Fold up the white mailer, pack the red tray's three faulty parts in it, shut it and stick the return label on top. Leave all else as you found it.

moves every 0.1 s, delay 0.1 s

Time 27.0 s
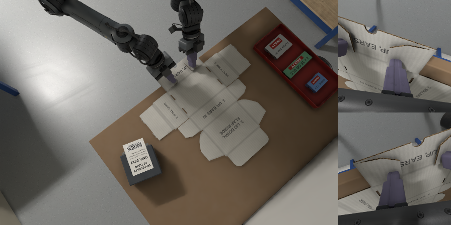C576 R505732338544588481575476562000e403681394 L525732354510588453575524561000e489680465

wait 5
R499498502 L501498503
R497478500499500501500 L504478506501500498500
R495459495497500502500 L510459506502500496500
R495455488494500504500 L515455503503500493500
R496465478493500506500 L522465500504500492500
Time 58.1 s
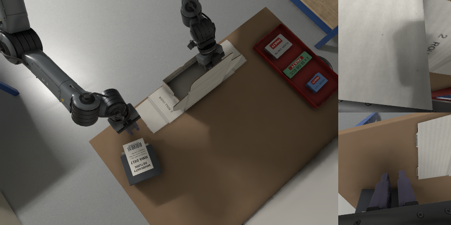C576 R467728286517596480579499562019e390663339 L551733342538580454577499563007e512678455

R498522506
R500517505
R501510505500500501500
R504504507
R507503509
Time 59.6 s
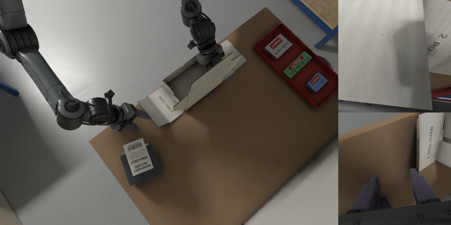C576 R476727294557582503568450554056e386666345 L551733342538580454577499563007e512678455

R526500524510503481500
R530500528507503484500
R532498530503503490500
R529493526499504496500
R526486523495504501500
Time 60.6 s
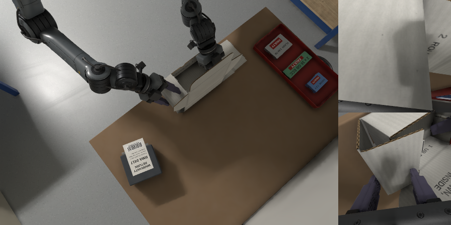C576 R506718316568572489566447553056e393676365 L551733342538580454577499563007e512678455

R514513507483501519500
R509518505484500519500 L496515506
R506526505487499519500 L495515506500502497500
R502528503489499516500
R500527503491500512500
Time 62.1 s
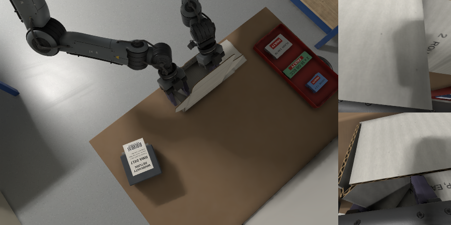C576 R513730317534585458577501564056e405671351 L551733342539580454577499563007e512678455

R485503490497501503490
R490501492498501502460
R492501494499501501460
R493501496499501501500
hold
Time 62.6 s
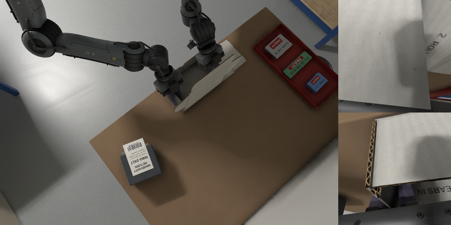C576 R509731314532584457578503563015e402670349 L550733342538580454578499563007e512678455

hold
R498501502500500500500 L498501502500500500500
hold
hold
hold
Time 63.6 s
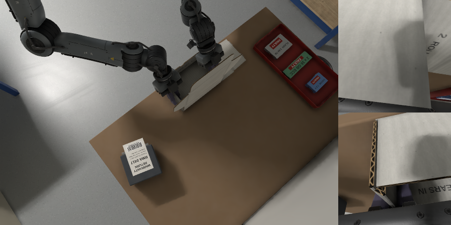C576 R508731315533584457578501563012e401671350 L550733342538580454578500563006e512678455

hold
hold
R500503500498500503508
R500505499497500504500
R499509499496500505500
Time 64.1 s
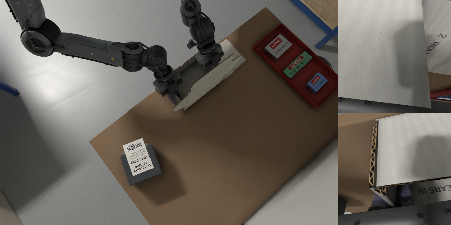C576 R508731315533584457578502563012e401670350 L550733342538580454578500563006e512678455

R498513499495500507500
R498516499494500508500
R498518499495500506508
hold
R498516500497501503508
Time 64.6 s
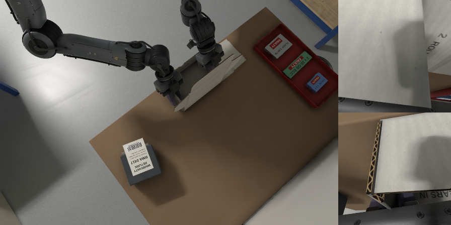C576 R508732314528584454577509563016e404669348 L550733342538580454578500563006e512678455

hold
R499515500
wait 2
R499512500497501502504
R499509500
R499504500496501502500
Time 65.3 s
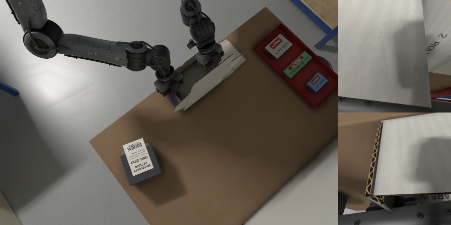C576 R508732314527584454577510564017e404669348 L550733342538580454578500563006e512678455

R499500500496501503500
R499499500
hold
hold
hold
R500504499
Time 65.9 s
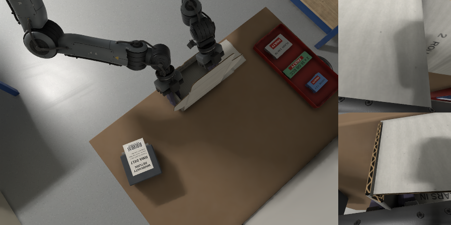C576 R508732314526584453577511563016e404669348 L550733342537580453578500563006e512679456

R500507499
R499507499
R499507499
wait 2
R499506500495501502508 L499501500500501499508
R499504500496501502500 L499500500
R499501500496501501500 L499499501
R499498500497501501500
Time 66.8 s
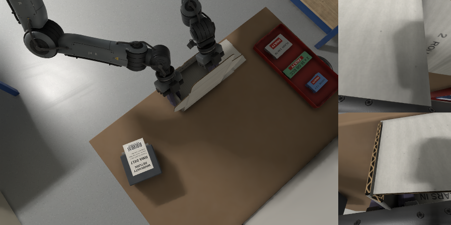C576 R508732314527585454577510563016e404670348 L550733342538580454578500563006e512678455

L499499501
R500500499498500501500
hold
R500502499
R500505499
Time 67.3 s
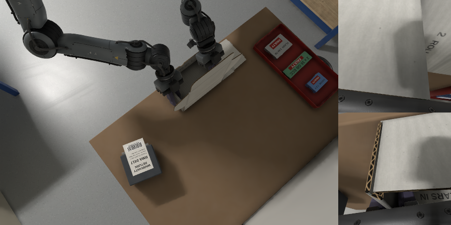C576 R508732314527584453577510563017e404669348 L550732343538580454578499563007e512678456

R499508499
R499512499497501501500
R498515499
R498515500
hold
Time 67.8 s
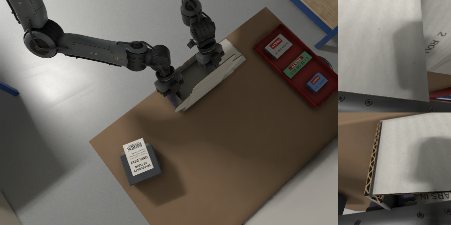C576 R508732314528584454577510564017e404669348 L550733343538581455578499563007e512678455

hold
hold
hold
R498516500
R498518500
R498520500
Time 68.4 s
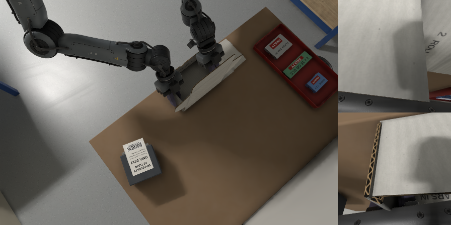C576 R508732314528584454577510563017e404670348 L550733343538581454578499563007e512678455

R498521500497500501508
R498521500
hold
R498517500
R498513500496500501500
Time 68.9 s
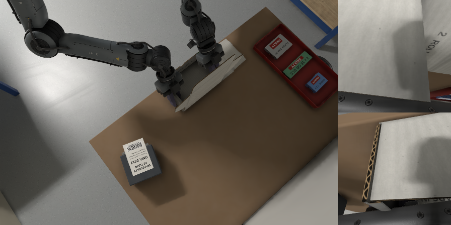C576 R508733314527585454577510563017e405670349 L550733343538581454578499563007e512678455

R498510500
R498509500
hold
hold
R499509500496500500490 L498499500499500499523
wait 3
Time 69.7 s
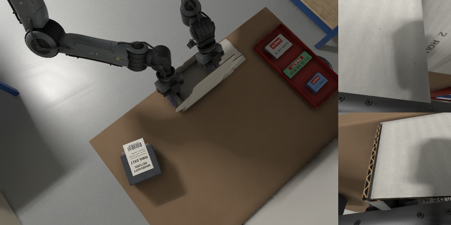C576 R508733314526585454577511563018e405670349 L550733343538580454577499563008e512678455

R498509499495500501492
R498509499495500502492 L501500501500500500500
R498509499495500501492 L499496502
R499508499495499500500 L496489505501500501500
R500508500497499499500 L491478510503500502500
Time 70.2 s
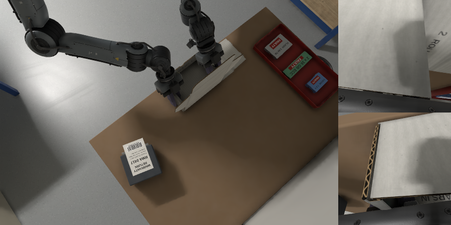C576 R508733314527585455578508563016e405670350 L550732343538580454578499563030e512678456

R501507500498499497500 L487466514504499503500
R501506500499498496500 L492463518504499504500
R501505500499498496500 L502470522505500505500
R500505499498499497500 L516482525506500505500
L530494528507499505500
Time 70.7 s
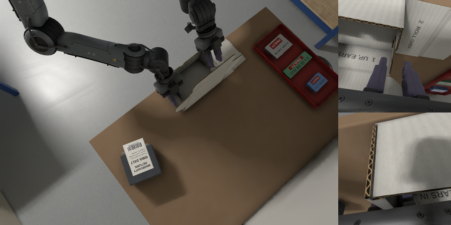C576 R509733315532586459577502564013e403671352 L546716351533585460577500563030e515679461

L538504531507499505500
L539510531507500505500
L538514531507500505500
L538517531506500505500
L537519531506500505500
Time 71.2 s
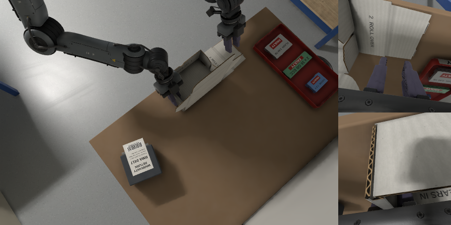C576 R509733315532586460577501564013e403671352 L566718367525593471577499563030e506680460

L535518529506500505500
L529514524505500503500
L520510517503499502500
L511506510
L504502503501500500500
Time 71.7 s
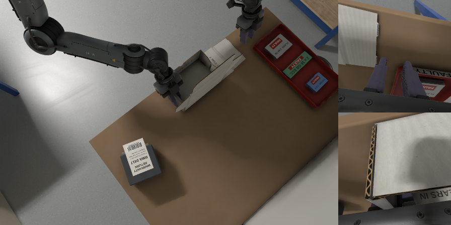C576 R509733315532586460577501564013e403671352 L582726381517596480577500563030e507679454

hold
L499500500500500500500
hold
hold
hold
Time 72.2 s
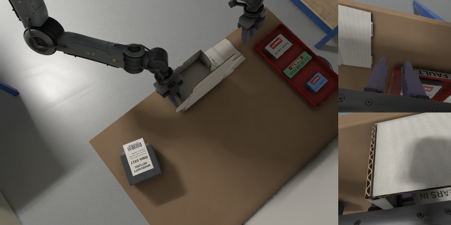C576 R509733315532586460577501564013e403671352 L583726382517597480577500563030e507679454

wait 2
Le505500504
hold
L501501502e509499505
Le511499504
Le511499503
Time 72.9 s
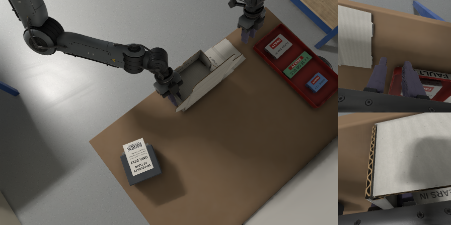C576 R509733315532586460577501564013e403671352 L583727382517597480577499564030e509679456

Le511498502
Le512498502
L500500500e514497502
Le516497502
Le518496503
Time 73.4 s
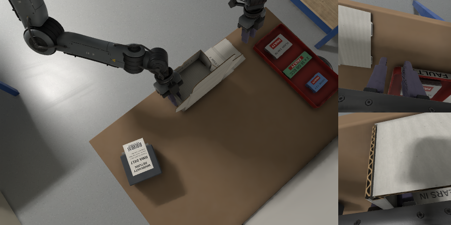C576 R509733315532586460577501564013e403671352 L583727382517596480577499564030e516678458

Le519495503
Le521493504
Le524492506
Le526490508
Le528488509
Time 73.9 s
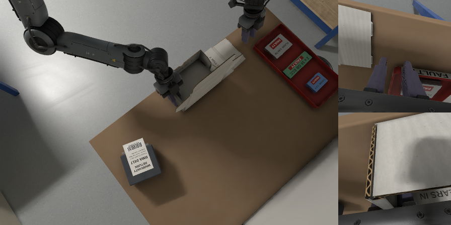C576 R509733315532586460577501564013e403671352 L584727382517596480577499563030e528675461

Le529486510
L500500500e530484510
Le531482510
L499502501500500501526e527483509
L498509502e514490507
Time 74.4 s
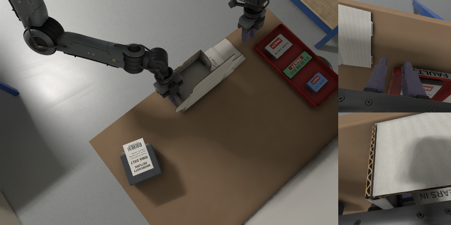C576 R509733315532586460577501564013e403671352 L584727382517596480577499564030e544666466

L497515501500500500500
L496519501500499500500
L497518500
L497513499
L495507497
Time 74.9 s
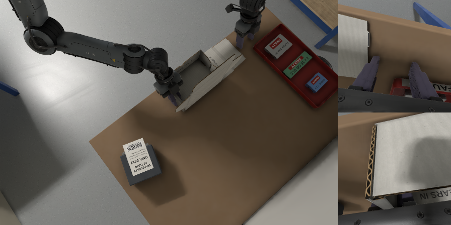C576 R509733315532586460577501564013e403671352 L582735382517597481576499564056e547664469

L493504495
L490503492
L490500493499500501500
L493496495497500503500
L495489496493500506500e504498506
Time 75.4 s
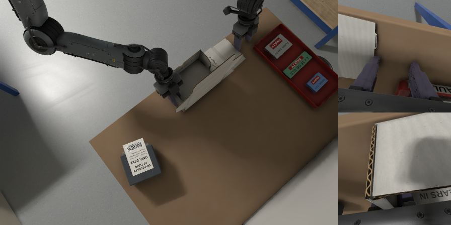C576 R509733314532586460577501564013e403671352 L580735380516597480576500564055e546665468

L494485496489500510500e504497510
L491485494485500514500
L488488492481499517500
L485492489480499517500
L481497486480499517500
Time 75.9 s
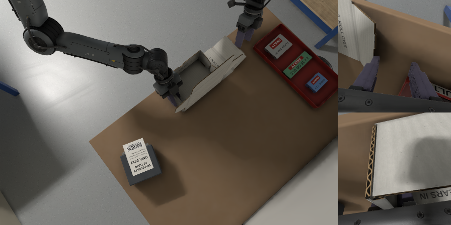C576 R509733314532586460577501564013e402671352 L577728378495590456572533561055e546665473

R501505501 L477499482480498517500
L475500480481497516500
L472499478483497513500
L467498474486497509500
L466497473492497504500
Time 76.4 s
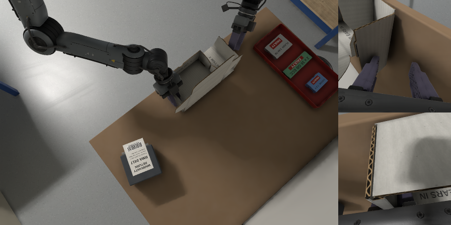C576 R509733314532586460577501564013e402671352 L565727367476566429555570546056e537670474

L471491475497497499500
L476483477500496493500
L478479479503496489500
L476483478507496485500
L474493474509497483500
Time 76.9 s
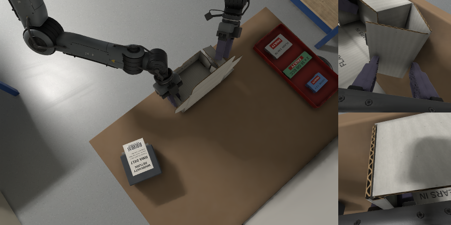C576 R508733314532586459577501563013e402671352 L552719355489567427559564550057e526675473

L476504474511499482500
L479515477513500482500
L484525483515501483500
L488533489515501484500
R498501501500500500500 L499501500500500500500e500500500
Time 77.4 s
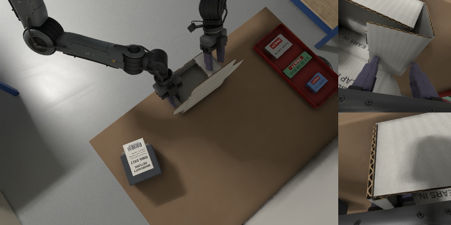C576 R508733313531585458579501561013e403671351 L545715346521582447574523564057e525675466

hold
L501501502
hold
hold
hold
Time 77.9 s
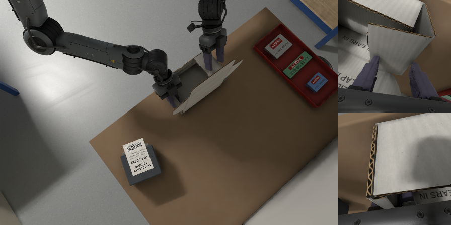C576 R507733313530586459579501561013e403671352 L545715346519581444573527563056e525676465

R501500501499499500510
R501501501499499500505
hold
hold
hold
R500503500
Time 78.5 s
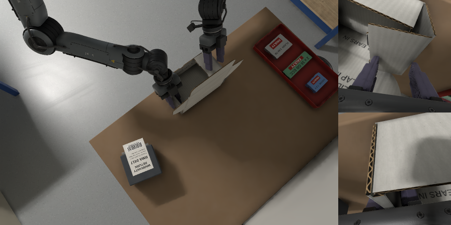C576 R507733313531586459579501561023e403671352 L545715346518581444573527563056e525675465

R500504500
R500505500
hold
R499505500
R499506500
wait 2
R500506500 L500504501498501504500
L500505500495502507500
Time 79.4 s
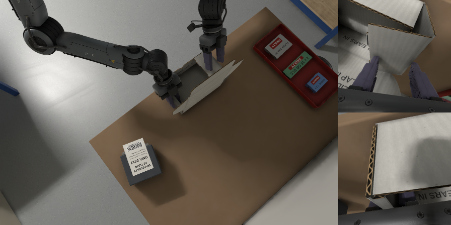C576 R508733313531586459579501562018e403671352 L545715346518581444573527563056e525675466

R501507501 L500507500492504512500
L500510499489505516500
R501508501 L496512498491505515500
R501508502 L491514496494504511500
L487515493496503507500
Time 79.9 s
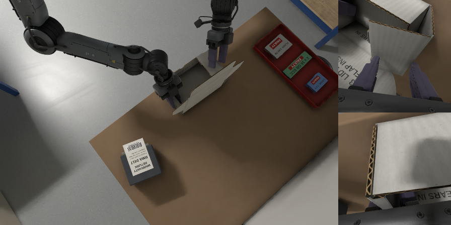C576 R508733313530586459579501561019e403671352 L546714346500574432569549553056e520677465

L486516492
L488518492500501503500
L491519494
hold
R500508502
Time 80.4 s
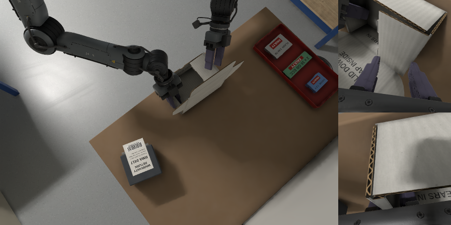C576 R508733313530586459579501562019e403671352 L542712343494571430567555550053e518677463

R500501502500500500500 L499498501499500500500
hold
R501501501
hold
hold
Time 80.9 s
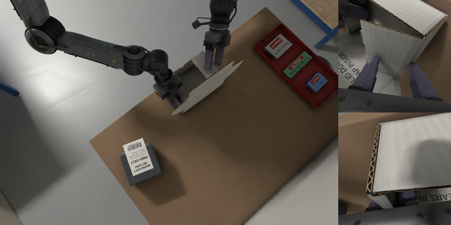C576 R508733313530587460579501562018e404672353 L542713343495571430566555551056e518678463

R500501500499500499497 L503499503499501502500
R500502500 L507499506498501504500
R500504500 L512499510496500507500
R500507500499500500497 L514500512495501509500
R499508500 L512501511496501508500
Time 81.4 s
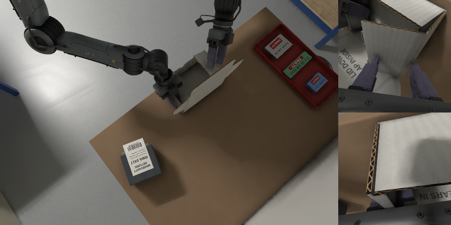C576 R508733313531586460579500562016e403671352 L545712346490568427563561548056e520677464

R498509500499500501497 L508500507497501506500
L503501504
R498509499500500500500
hold
hold
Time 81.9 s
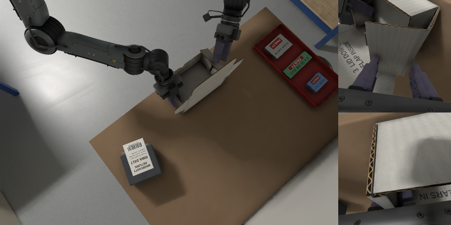C576 R508733313531586460579501562014e404671352 L548712349483563424558568544056e522676465

L500500500
hold
L501500500500500500516
L501501501
hold
L501502502500499501500
L502503503499499501500
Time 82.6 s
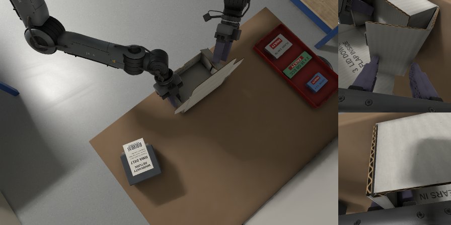C576 R508733313531586460579501562014e404671352 L549712349483563425558568544056e522676465

L502503503
L500505502
L499509500
L496510498500499500500
L492506494500499499500
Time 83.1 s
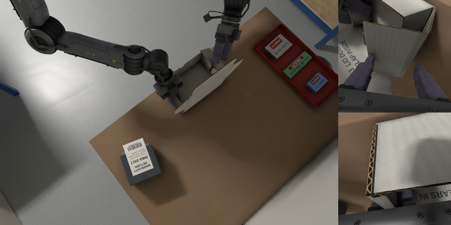C576 R508733313531586460579501562014e404671352 L549715350483562424557569544072e521677466

L489503491501499498500
L490501490501499497500
L491501492501500497500
L494500495501500498500
L497500497501500499500
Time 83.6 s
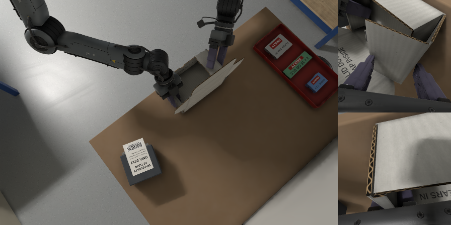C576 R508733313531586460579501562014e404671352 L544717346486564424559567546072e518678465

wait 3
L500500500500500500484
hold
L499501500
L499501500501500499500
L499501499502500497500
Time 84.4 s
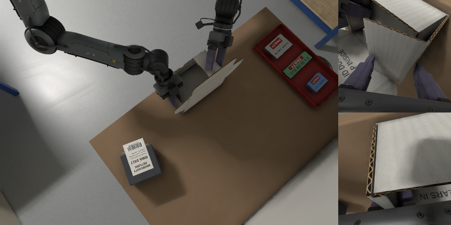C576 R508733313531586460579501562014e404671352 L544717345487565425560566546072e518678464

L499501499503500496500
L499503498505499492500
L499504496508499488500
L499505496510500486500
L499506496511500486500
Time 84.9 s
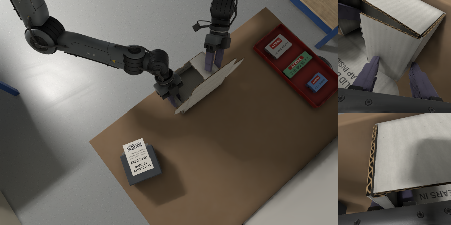C576 R508733313531586460579501562014e404671352 L543718344496572431567553552056e517678464

L499508496511499486500
L499509496510500486500
L499511497510500486500
L499514497511500486500
L500518498510500488500
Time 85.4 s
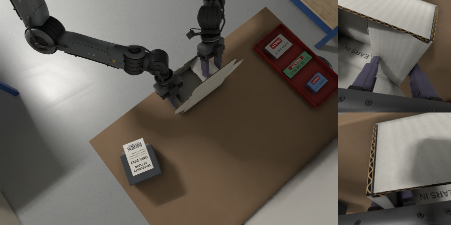C576 R508733313530586460579501561014e404671352 L543722341518583447577522560056e524675460

L501520499508500490500
L501518500506500493500
L501512500503500496500
L500506500501500498500
L500503501
